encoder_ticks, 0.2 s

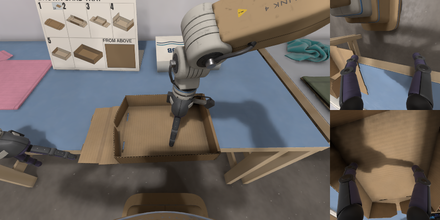R joints 123 -4 -121 96 -49 26 25, 374 -35 823, 0 7 -100, -98 22 2, 126, tips 0 -75 146, 0 74 147. L joints 112 86 -110 133 -70 13 50, 259 345 791, 2 -37 -93, -2 93 -37, 126, tips 0 75 146, 0 -74 147. Torso joints 372. Base. Head 0 52. Camera 110 3 1234, 61 0 -79, 0 -100 0
3452,2001,666,3135,1487,2338,2328,126,0,-75,146,0,74,147,3317,3029,793,3558,1246,2195,2612,126,0,75,146,0,-74,147,372,0,0,2048,2049,2639

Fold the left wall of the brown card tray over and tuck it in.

3452,2001,666,3135,1487,2339,2328,126,0,-74,146,0,74,147,3315,3029,792,3560,1248,2192,2613,126,0,74,146,0,-74,147,372,0,0,2048,2049,2639
